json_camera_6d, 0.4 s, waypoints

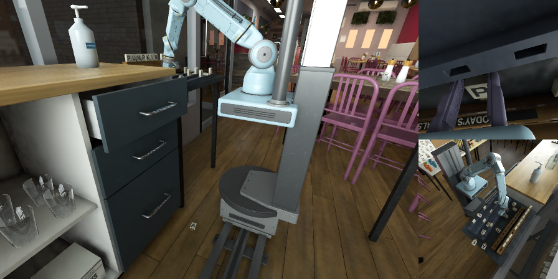R -261 -386 1214, -21 84 49, -44 37 -82, 31. Base. Camera 982, 3 -91 -42
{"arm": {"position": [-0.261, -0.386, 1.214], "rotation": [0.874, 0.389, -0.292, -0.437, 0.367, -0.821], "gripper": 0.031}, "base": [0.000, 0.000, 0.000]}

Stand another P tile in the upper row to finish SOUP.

{"arm": {"position": [-0.261, -0.396, 1.211], "rotation": [0.879, 0.385, -0.282, -0.430, 0.383, -0.818], "gripper": 0.021}, "base": [0.000, 0.000, 0.000]}
